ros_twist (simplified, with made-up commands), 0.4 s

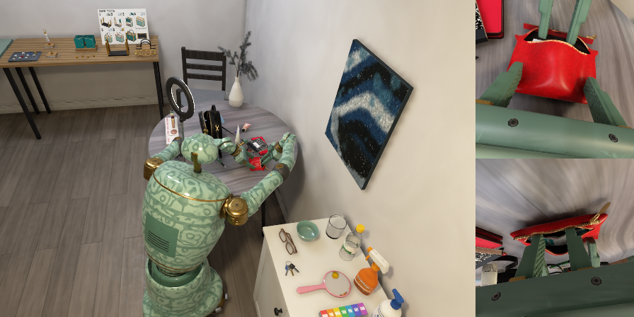R 697 -132 25, -33 52 -79, -84 -54 -1, 27. L 655 -77 20, 42 -65 -64, -84 -54 -1, 79. Base. Camera -612 -643 1306, 65 34 -68, 51 -86 5

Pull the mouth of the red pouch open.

right_twist: {linear: {x: -0.019, y: 0.019, z: 0.010}, angular: {x: 0.05, y: 0.04, z: 0.00}}
right_gripper: {position: 0.016}
left_twist: {linear: {x: -0.001, y: -0.001, z: -0.001}, angular: {x: 0.00, y: 0.00, z: 0.00}}
left_gripper: {position: 0.078}
cmd_vel: {linear: {x: 0.000, y: 0.000}, angular: {z: 0.000}}
